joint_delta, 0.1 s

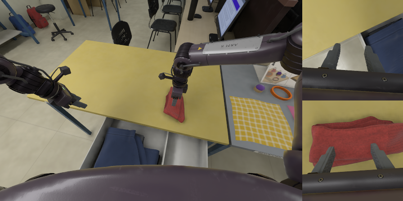R joints 107 23 -126 91 -61 15 80, 515 -132 199, -1 0 -100, 97 -24 -1, 69. L joints 79 88 -76 121 -73 5 80, 430 324 289, 25 -23 -94, -69 -72 -1, 47. Torso joints 695. Base. Head 0 55. Camera 127 2 740, 57 0 -82, 0 -100 0

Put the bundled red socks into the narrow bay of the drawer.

R490501496496507492497500 B500500500
